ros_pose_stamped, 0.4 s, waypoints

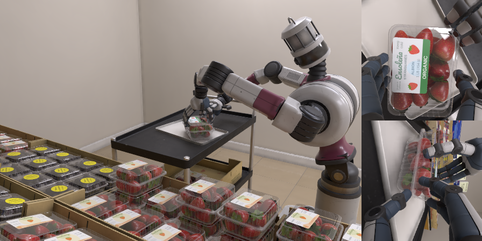R 724 -123 917, 1 96 -28, 1 28 96, 32, tips 0 -27 144, 23 4 146, 0 23 147, -23 16 146. L 708 -19 928, 22 -22 -95, -71 -71 0, 114, tips 0 67 145, 23 -65 147, 0 -65 147, -23 -66 146. Camera -102 1340 1436, 53 -79 -30, -83 -56 -1
right_pose: {position: {x: 0.7239, y: -0.1226, z: 0.9175}, orientation: {x: 0.009, y: 0.799, z: 0.601, w: 0.001}}
right_gripper: {position: 0.0324}
right_thumb: {thumb_x: 0.0000, thumb_y: -0.0274, thumb_z: 0.1442}
right_index: {index_x: 0.0230, index_y: 0.0039, index_z: 0.1458}
right_middle: {middle_x: 0.0000, middle_y: 0.0227, middle_z: 0.1469}
right_ring: {ring_x: -0.0230, ring_y: 0.0155, ring_z: 0.1456}
left_pose: {position: {x: 0.7083, y: -0.0189, z: 0.9275}, orientation: {x: 0.912, y: -0.379, z: 0.147, w: 0.059}}
left_gripper: {position: 0.1142}
left_thumb: {thumb_x: 0.0000, thumb_y: 0.0669, thumb_z: 0.1454}
left_index: {index_x: 0.0230, index_y: -0.0647, index_z: 0.1468}
left_middle: {middle_x: 0.0000, middle_y: -0.0650, middle_z: 0.1467}
left_ring: {ring_x: -0.0230, ring_y: -0.0656, ring_z: 0.1464}

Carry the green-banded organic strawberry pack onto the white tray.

right_pose: {position: {x: 0.7214, y: -0.1317, z: 0.9416}, orientation: {x: 0.114, y: 0.787, z: 0.605, w: 0.033}}
right_gripper: {position: 0.0461}
right_thumb: {thumb_x: 0.0000, thumb_y: -0.0370, thumb_z: 0.1453}
right_index: {index_x: 0.0230, index_y: 0.0201, index_z: 0.1468}
right_middle: {middle_x: 0.0000, middle_y: 0.0320, middle_z: 0.1469}
right_ring: {ring_x: -0.0230, ring_y: 0.0287, ring_z: 0.1466}
left_pose: {position: {x: 0.7076, y: -0.0189, z: 0.9284}, orientation: {x: 0.911, y: -0.380, z: 0.147, w: 0.061}}
left_gripper: {position: 0.0994}
left_thumb: {thumb_x: 0.0000, thumb_y: 0.0379, thumb_z: 0.1484}
left_index: {index_x: 0.0230, index_y: -0.0478, index_z: 0.1498}
left_middle: {middle_x: 0.0000, middle_y: -0.0461, middle_z: 0.1496}
left_ring: {ring_x: -0.0230, ring_y: -0.0507, ring_z: 0.1495}
